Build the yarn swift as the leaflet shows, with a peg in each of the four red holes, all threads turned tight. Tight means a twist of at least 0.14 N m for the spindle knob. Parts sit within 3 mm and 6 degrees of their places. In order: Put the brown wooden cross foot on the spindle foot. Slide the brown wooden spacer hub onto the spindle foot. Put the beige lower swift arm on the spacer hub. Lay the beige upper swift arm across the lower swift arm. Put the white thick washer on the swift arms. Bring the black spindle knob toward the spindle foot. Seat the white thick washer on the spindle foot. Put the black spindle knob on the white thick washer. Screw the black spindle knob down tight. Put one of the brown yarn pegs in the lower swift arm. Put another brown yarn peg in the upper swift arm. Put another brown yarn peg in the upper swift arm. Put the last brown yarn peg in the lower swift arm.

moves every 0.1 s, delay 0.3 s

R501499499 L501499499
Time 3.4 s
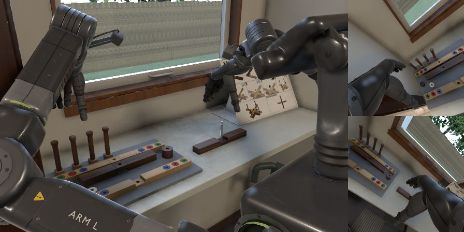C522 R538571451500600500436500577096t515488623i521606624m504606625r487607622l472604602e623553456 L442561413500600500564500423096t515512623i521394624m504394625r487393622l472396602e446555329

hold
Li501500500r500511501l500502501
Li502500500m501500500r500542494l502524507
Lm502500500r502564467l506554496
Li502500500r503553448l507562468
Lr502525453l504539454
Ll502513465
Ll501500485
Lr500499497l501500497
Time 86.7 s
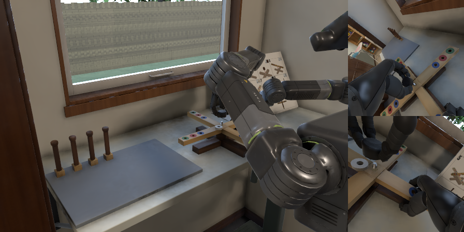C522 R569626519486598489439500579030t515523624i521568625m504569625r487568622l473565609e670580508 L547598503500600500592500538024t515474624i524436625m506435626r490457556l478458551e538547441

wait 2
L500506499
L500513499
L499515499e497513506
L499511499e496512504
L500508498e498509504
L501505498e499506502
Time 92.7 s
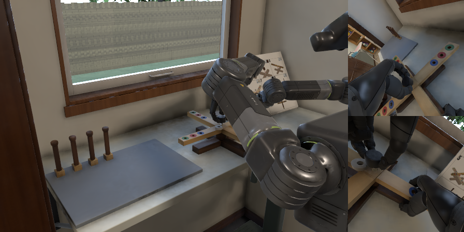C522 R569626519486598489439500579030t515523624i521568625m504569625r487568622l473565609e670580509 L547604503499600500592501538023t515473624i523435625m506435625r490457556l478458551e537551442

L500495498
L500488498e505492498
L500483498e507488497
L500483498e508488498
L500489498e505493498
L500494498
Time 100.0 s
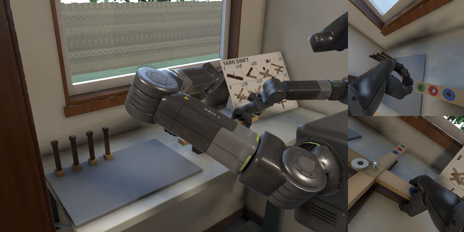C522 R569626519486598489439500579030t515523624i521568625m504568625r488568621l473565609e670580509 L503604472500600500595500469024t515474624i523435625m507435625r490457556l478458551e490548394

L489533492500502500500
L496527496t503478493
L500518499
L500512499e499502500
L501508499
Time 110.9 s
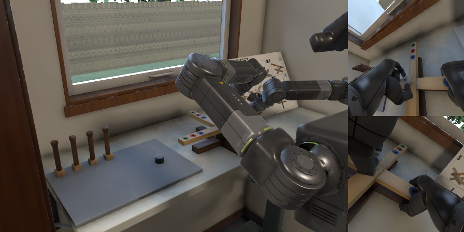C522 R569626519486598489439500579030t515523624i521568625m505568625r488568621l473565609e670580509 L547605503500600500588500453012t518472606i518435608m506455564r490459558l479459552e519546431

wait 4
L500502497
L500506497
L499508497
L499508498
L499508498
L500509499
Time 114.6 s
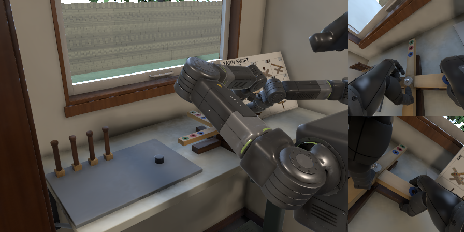C522 R569626519486598489439500579030t515523624i521568625m505568625r488568621l473565609e670580509 L548610502500600500588500453025t517481606i516426608m506457574r490460565l478461559e518549431

L500489499e502496499
L499495499
hold
hold
hold
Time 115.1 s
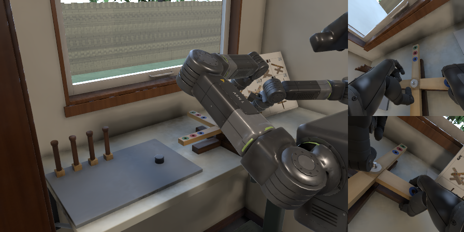C522 R569626519486598489439500579030t515523624i521568625m505569625r488568621l473565609e670580509 L548600502500600500588500453025t517481606i516426608m506457574r490460566l479461560e519543429

Lt500500501i500499502m500500501
Lt500503507i500493509m500499509
Lt501513515i501482516m499493529
Lt500524516i503474514m499466546
Lt500526510i505480508m500445541
Lt500519502i506491502m501449522
Lt498509499i505495499m501467504
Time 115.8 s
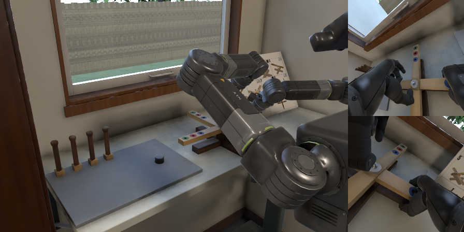C522 R569626519486598489439500579030t515523624i521568625m505569625r488568621l473565609e670580509 L547599502500600500588500453040t517488618i516412621m505455593r490460566l479461560e519543429

Li503497499m501485499
hold
hold
L489502491t500496501i500504500m500507500
L477504483t500490501i500510500m500513500
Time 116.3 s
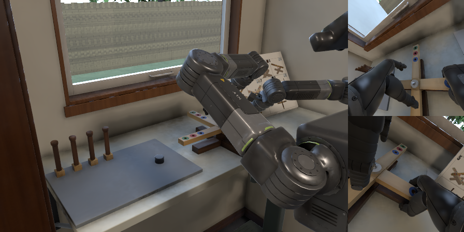C522 R569626519486598489439500579030t515523624i521568625m505569625r488568621l473565609e670580509 L547599502500600500588500453096t515512623i524397625m506395625r490460566l479461560e519543429

L463507474t500488501i500510500m500513500
L456508469500501500500t500487500m500512500e463503467
L452510466t500488500i500506499m500512500e461503460
L452510466500501500500t500488500i500510500m500512500
L452510466t500487500i500511500m500512500
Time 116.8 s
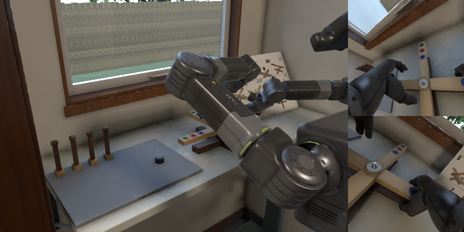C522 R569626519486598489439500579030t515523624i521568625m505568625r488568621l473565609e670580509 L538602496500600500588500453079t515501624i523408626m506407625r490460566l479461560e512544424

L451510466499501500500t500495500i500511500m500505500
L451510466t500497500i500504500m500504500e471512453
L451510466500501500500t500497500i500504500e475512451
L452509466e479513451
L455509467t500495499i500505499m500503499l500500499
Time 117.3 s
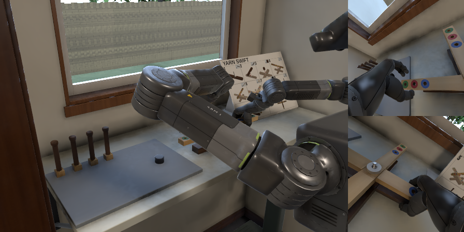C522 R569626519486598489439500579030t515523624i521568625m504568625r488568621l473565609e670580509 L514607480500600500587500452049t515486624i523421626m506422625r490460566l479461560e494548403

L463507474t500499500i500501500m500501500l501500500
L473505481500501500500l500500501
L487502490m500499501l500500501
L496500496
hold
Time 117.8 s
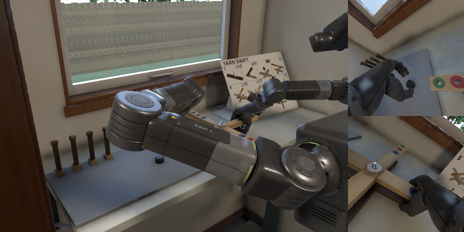C522 R569626519486598489439500579030t515523624i521568625m504569625r488568621l473565609e670580509 L493612465500600500587500451042t515482624i523425625m506425625r490460566l479461559e484555381

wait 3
L501499500
hold
hold
Rt502534488i499480494m500491497
hold
hold
L500506498
L500514498
L500522498
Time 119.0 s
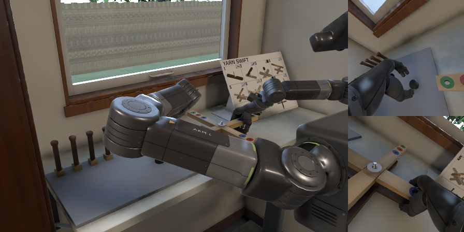C522 R569626518486598489439500579030t515523624i521568625m504569625r487568621l473565609e670580509 L490612464500600500587500450044t515483624i523424626m506424625r490460566l479461560e483556377

L500523498e499505503
L500519498e499504502
L501512499
L501506500
hold
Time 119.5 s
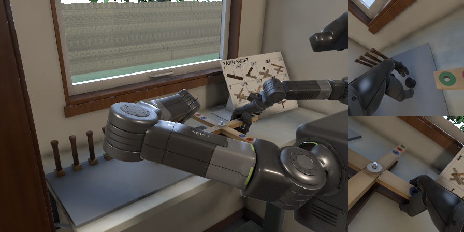C522 R569626519486598489439500579030t515523624i521568625m504569625r487568621l473565609e670580509 L490621463500600500587500450044t515483624i523424626m506424625r490460566l479461560e482559377

hold
L501499499t500497500i500503500m500503500
Lt500495500i500506500m500505500
Lt500495500m500505500
Lt500495500i500506500m500505500
Lt500496500i500506500m500505500
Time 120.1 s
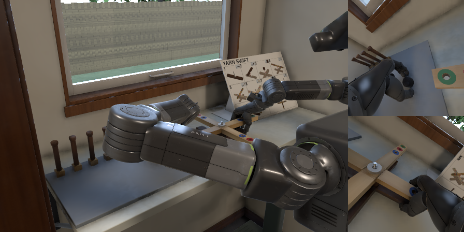C522 R569626519486598489439500579030t515523624i521568625m504569625r487568621l473565609e670580509 L490623463500600500587500450043t515483624i523424626m506424626r490460566l479461560e482560378

Lt500496500i500506500m500505500
Lt500496500i500506500m500505500
Lt499500500i500501500m500506500
Lt500499500i500502500m500501500
Lt501490498i499506498m500503498l500500499
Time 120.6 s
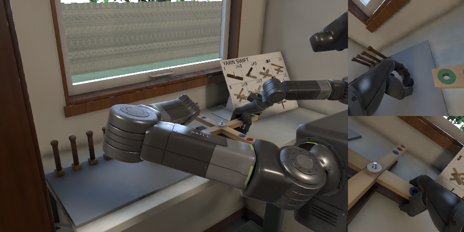C522 R569626519486598489439500579030t515523624i521568625m504569625r487568621l473565609e670580509 L490623463500600500587500450029t515476624i523433626m506432626r490460566l479461560e482560378

Lt502482495i499509497m500506497r500500497l501500497
hold
Lt501483496i499509498m500507498r500500497
Li499510497r500500497l501500497
Lm499508497
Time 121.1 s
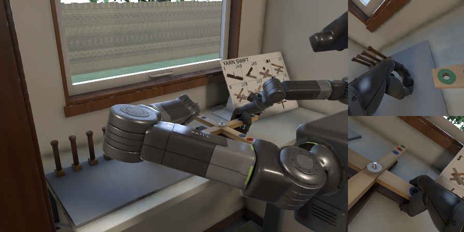C522 R569626519486598489439500579030t515523624i521568625m504569625r487568621l473565609e670580509 L490623463500600500587500450025t515475624i524436626m506435625r490460565l479461559e482560378

Lt502483496r500500497
Lr500499497l500500498
Lt502482495l500500498
L501492499t502481495r500499498l500500498
L501479500i498510497r500499498l500499498
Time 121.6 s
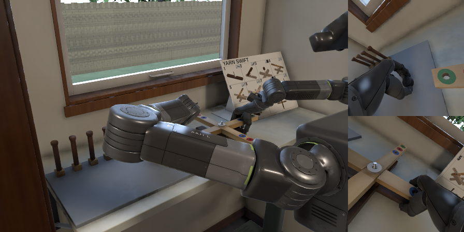C522 R569626519486598489439500579030t515523624i521568625m504569625r487568621l473565609e670580509 L490623463500600500587500450024t515475624i524436625m506436625r490461561l479461555e482560378

L504466502500499500500
L511457506
L520459512500494500500t503481495r499499499l500499499
L527467518500488501500e516474536
L533479523499482500500e522474549
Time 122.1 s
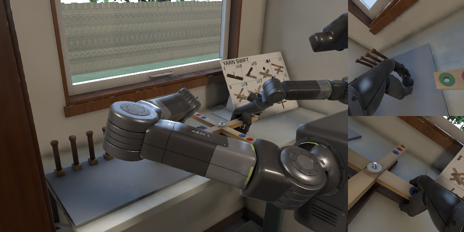C522 R569626518486598489439500579030t515523624i521568625m504569625r487568621l473565609e670580509 L490617463500600500587500451024t515475624i524436625m506436625r490459557l479460552e482558377

L539487526499480500500r500498499l500499500e526479555
L543492528500480500500t502479494i498511497m500508497e531485559
L545494529500480501500t503477493i498512496m500509496e536488559
L546494530500479500500e543486556
L546494530500479500500e548487552
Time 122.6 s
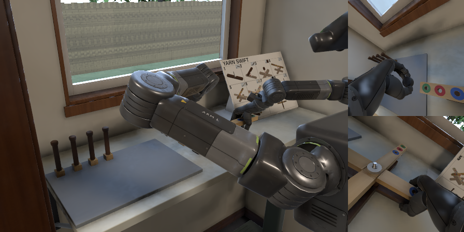C522 R569626519486598489439500579030t515523624i521568625m504569625r487568621l473565609e670580509 L504603473501600500595499470024t515474624i524436625m506436625r490458556l478459551e490547395

L545494530500480500500t502478493m500509497e551491548
L545494530500480500500
L544494530501480500500
L544494529501480500500e549519542
L539494525500482500500
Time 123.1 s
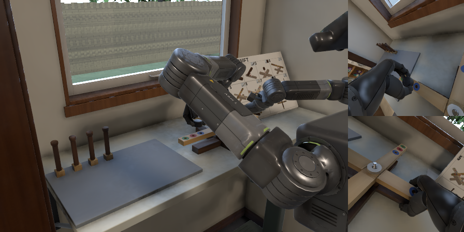C522 R569626519486598489439500579030t515523624i521568625m504569625r487568621l473565609e670580509 L526601487500600500600500504023t515474624i524436625m506436625r490457556l478458551e511541421

L531496520500486500500
L519497512501491500500e532505515
L508498505e516500505
L501498500e505498500
hold
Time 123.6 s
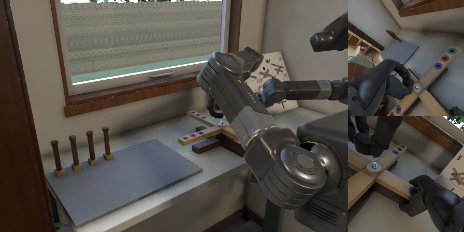C522 R569626519486598489439500579030t515523624i521568625m504569625r487568621l473565609e670580509 L546598501500600499594500535023t515474624i524436625m506436625r490457556l478458551e535547440

hold
hold
hold
hold
L499499497
hold
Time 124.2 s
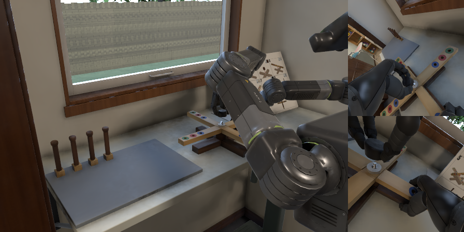C522 R569626519486598489439500579030t515523624i521568625m504569625r487568621l473565609e670580509 L548598503500600500592500538023t515474624i524436625m506436625r490457556l478458551e539547441

hold
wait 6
L499505499
L499511498500499500500
L499513498e496511504
L500510498
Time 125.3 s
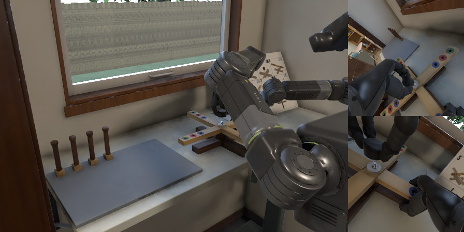C522 R569626519486598489439500579030t515523624i521568625m504569625r487568621l473565609e670580509 L548598502500600500592500538023t515474624i524436625m506436625r490457556l478458551e539547441

L500508499
L500507499e498510504
Le497509502
L499501498
hold
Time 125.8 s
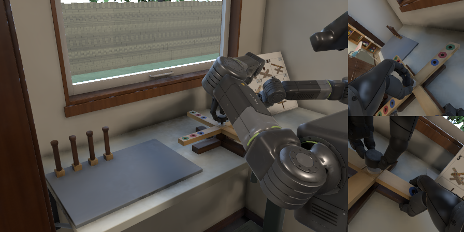C522 R569626519486598489439500579030t515523624i521568625m504569625r487568621l473565609e670580509 L548604503500600500592500539023t515474624i524436625m506436625r490457556l478458551e537550442

hold
hold
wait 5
L499499498500523500500t503479494m500508497e483499494
L499499498500547500500t503480495i498511497m500507497e464498485
L499499498500561499500t502482495
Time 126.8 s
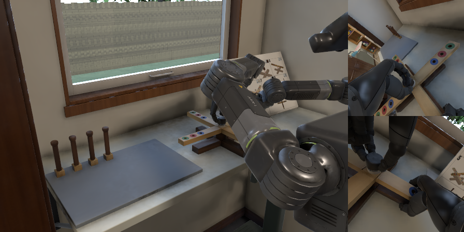C522 R569626519486598489439500579030t515523624i521568625m504569625r487568621l473565609e670580509 L548605503500600500592500539023t515474624i524436625m506436625r490457556l478458551e536552442

Ri500479493m500491497 L499499498500562500500t501482495i498510497m500506497
L500499498500561500500t500483495m500505498
L500499498500562500500
L500499498500562500500t499484496
L500499498500562500500e459517468
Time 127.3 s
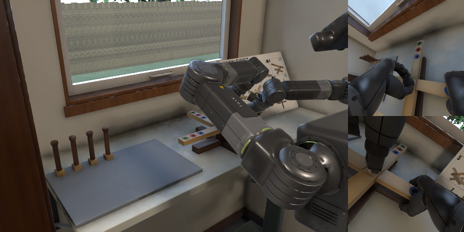C522 R569626519486598489439500579030t515523624i521568625m504569625r487568621l473565609e670580509 L547605503500600500592500461024t517475624i524436626m507436625r490457556l478458551e521551434

L500499498500559499500i499510497
L500499498500557499500t499485496
L500499498501553499500e480523484
L499499498501552499500
L499499498500550499500
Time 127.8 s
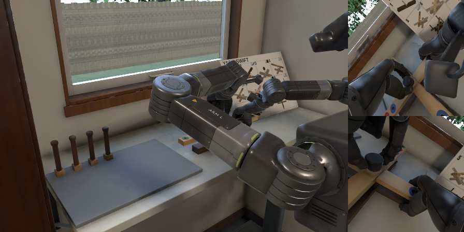C522 R569626519486598489439500580030t515523624i522568625m504569625r488568621l473565609e670580509 L548605503499600499524499403024t517474624i524435626m507435625r490457556l478458551e500557420

L499499499500551499500e502539513
L499499499500551499500e511543523
L499500498500555499500
L500500498500559500500t500488497i498509498m499506498
L500500498500562500500t500495499i499504499m500503499
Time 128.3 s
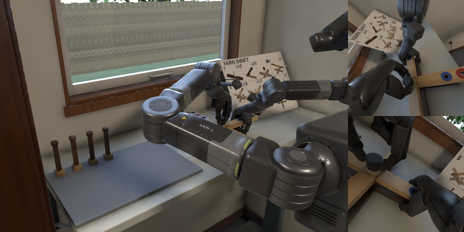C522 R569626519486598489439500579030t515523624i522568625m504569625r488568621l473565609e670580509 L548605503499600500442499419024t516474624i524435626m507435625r490457556l478458551e495570417

L500500498499559500500t500501500i500499500m501500500
L500500499499524499500t500502500m501499500
L500499499499481500500t500502500i500499500m500498500e486503487
L498499497500449500500t500502500i500498500m500497500
L499498497500439500500t500504500i500495500m500495500e458499459
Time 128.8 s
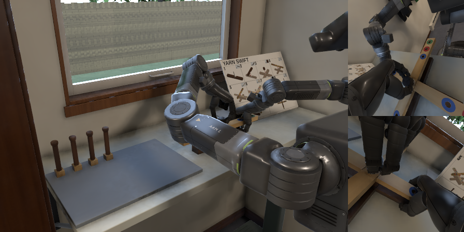C522 R569626519486598489439500579030t515523624i522568625m504569625r488568621l473565609e670580509 L548605503500600500400500508026t516475624i524433626m507433626r490457556l478458551e510578434

L500499498501440499500t500505500i500491499m499493499r500501502l500500503
L501499500501443500500i499492499r500502506l501502505
L502498499501445499500i499496499m499497499r500502504l500501503
L502498499501447499500i499500500m500501500r500502506l501502505
L501499499501448499500i500502500m500501500r500501505
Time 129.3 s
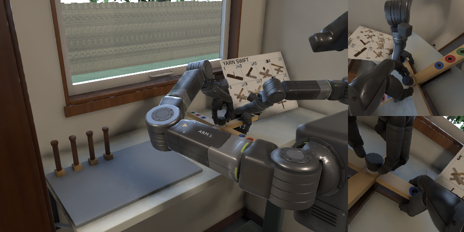C522 R569626519486598489439500580030t515523624i522568625m504569625r488568621l473565609e670580509 L547605502499600499426499433038t515479624i524426625m507426625r490457557l478458552e498577422

L501499499500446500500
L501499499500445500500l500500502
L501498499500442500500r500500501
L501499499500440500500r500500501
L501498499500439501500
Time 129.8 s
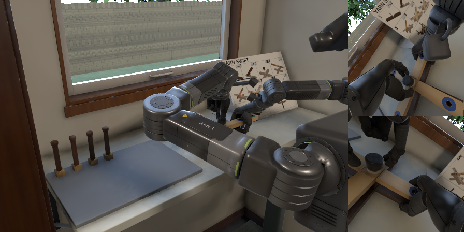C522 R569626519486598489439500580030t515523624i522568625m504569625r488568621l473565609e670580509 L547605502500600499506499400041t515481624i524425625m506425625r490460565l479461558e496568418

L501499499499438501500t500498500i500501500m500502500e548479534
Re500501500 L501499499499438501500t500496500i500504500m500504500e554466528
L500499498499437500500m500504500e558465524
L500498498500437500500t499496500i500504500m500504500
Re500498500 L500498498500443500500t499496500i500504500m500504500e548499521
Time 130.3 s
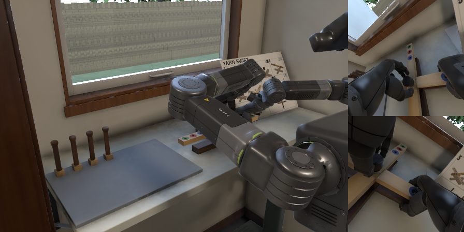C522 R569626519486598489439500579030t515523624i522568625m504569625r488568621l473565609e670580509 L547605503501600500588500452039t516480624i524426625m506426625r490460566l478461560e512561432

L500500498499480500500i500504500m500504500
Rr501497500 L499498499500524501500t500502500i500504500m500504500e485493490
L499497498501553500500i500504500m500504500e465484477
L499499498500561500500i500504500m500504500
L500498498500562500500i500504500m500505500
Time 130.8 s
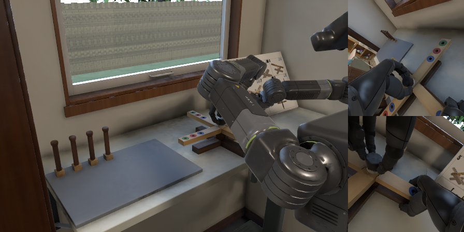C522 R569626519486598489439500579030t515523624i522568625m504569625r488568621l473565609e670579508 L548605503500600500598500521028t515476624i524433625m506433625r490460566l478461560e533552441

Rr500495499 L501499499500562500500t500498500i499500500m500499500
L501499499500561499500t501493499i499502499m500502499r500500499l501500499
L501499498500561499500t501487498i499504499m500504498r500500497l501500497e456518467
L500499498501559499500t501486497i499507498m500506498
L500499498501557499500r500500497
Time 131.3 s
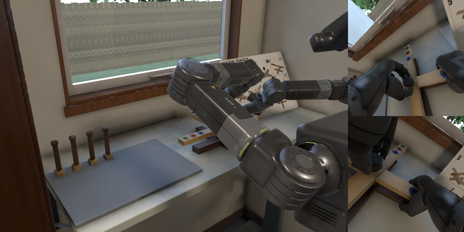C522 R569626519486598490439500580030t515523624i522568625m504569625r488569622l473565609e670579509 L547605503500600499577500436028t515478624i524435626m506437625r490460566l478461560e513549428

L500499498501553499500t500488497i499510497m500508497r500500497l501500498e478526484
L500499498500551500500l501500498
L500499498500550500500r500500497l500500498
L500498499500549499500i499509498r500500497l500500498e500538512
L500498499500550499500e508546521
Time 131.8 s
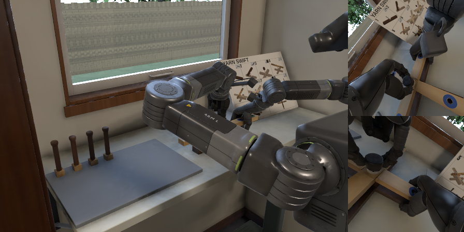C522 R569626519486598489439500579030t515523624i522568625m504568625r488568622l473565609e670580509 L548605503500600500481500402024t516474624i523434625m506436625r490460562l479461556e496559416

L499499498499552499500r500499497l500499498e519541530
L499499498499557500500l500500498
L500499498500561500500t500495499i499504499m500503499r500500499l500500499
L500499498500562500500t500501500i500501500m500501500r500501501l500501501
L500499498500534500500i500499500m500499500
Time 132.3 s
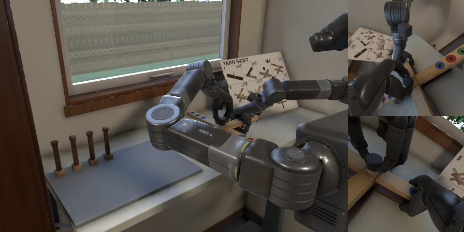C522 R569626518486598489439500579030t515523624i522568625m504569625r488568622l473565609e670579509 L547605503500600500414500449023t515474624i524434626m507436625r490460558l479460553e498577422

L500499498500488501500t500502500i500499500m500499500e490500492
L498499497500453501500t500502500i500498500m500498500r500500501
L498499497500440500500t500503500i500497500m500497500
L499499498500439499500t500506500i500492499m500492499r500500502l500500503e465494462
L501499499501442499500t500504500m499492498
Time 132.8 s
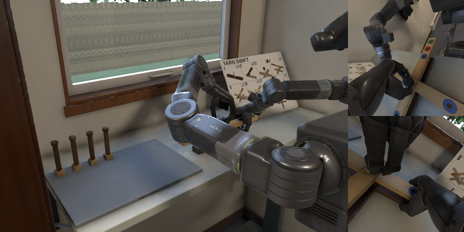C522 R569626519486598489439500579030t515523624i522568625m504569625r488568622l473565609e670579509 L548605503499600500400499491028t515476624i524433626m507434626r490460558l478461553e510578434

L501498499501445500500m499493499r500499504l501501503
L502499499501447500500i500499500m500499500r500499504l501500502
L501499499501448500500
L501499499501447500500l500500502
L501498499501445500500i500501500r499500502
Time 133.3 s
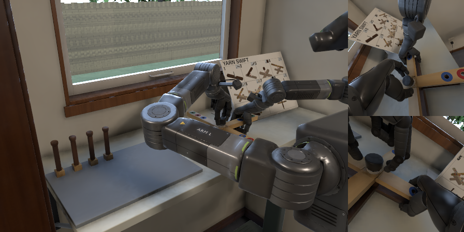C522 R569626519486598489439500579030t515523624i522568625m504569625r488568622l473565609e670579508 L547605502499600499451499413042t515481624i524425625m506424624r491460562l479462557e495574418

L501498499500443500500
L501499499500440500500r500500502l500499501
L501499499500438500500
L501499499500438500500e544483533
L501499499499438500500t500496500i500504500m500504500e552471530
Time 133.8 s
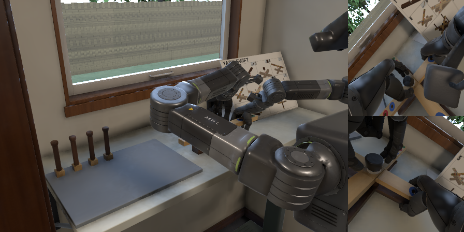C522 R569626519486598489439500579030t515523624i522568625m504569625r488568622l473565609e670579509 L547605502500600500540500408041t515481624i524426625m507425625r490460565l479462559e500564422

L500498499499438501500e554475527
L500498498499437501500t500496500i500504500m500504500e553490527
Re500500500 L501500498499438500500t500496500i500504500m500504500e553495523
L500500498500456500500i500504500m500504500e539494514
L500497499500478500500t500502500i500504500m500504500
